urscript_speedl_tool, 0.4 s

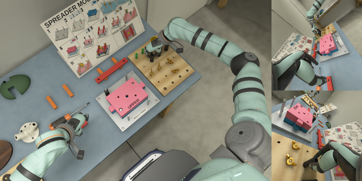R 72 907 503, 1 100 1, -98 2 -17, 7, tips 13 25 104, 13 52 106, 5 37 62. L -197 812 155, -1 100 0, -33 0 -95, 27, tips 13 -12 105, 13 -67 105, 6 -37 62. Base. Camera 959, 0 94 34, 100 0 0

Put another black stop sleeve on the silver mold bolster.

speedl(in_tool([0.001, 0.001, -0.013, 0.00, 0.00, 0.00]), a=5) # right
rq_move(255) # right
set_thumb([0.002, 0.013, -0.004]) # right
set_index([0.004, -0.012, -0.004]) # right
set_middle([0.000, 0.000, -0.009]) # right
speedl(in_tool([0.000, 0.000, 0.000, 0.00, 0.00, 0.00]), a=5) # left
rq_move(169) # left
set_thumb([0.000, 0.000, 0.000]) # left
set_index([0.000, 0.000, 0.000]) # left
set_middle([0.000, 0.000, 0.000]) # left
set_base([0.000, 0.000, 0.000])
